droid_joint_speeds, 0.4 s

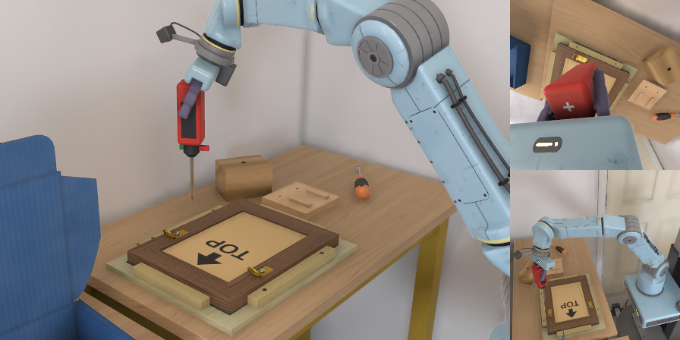R joints -25 31 -40 69 14 82 107, 672 68 242, 36 23 -91, 55 -83 0, 41. Torso joints 420. Camera -102 826 543, 59 -72 -37, -77 -64 2

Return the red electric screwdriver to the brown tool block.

[0.23, 0.16, -0.28, -0.29, -0.02, 0.12, 0.54, 0.56, 0.000]
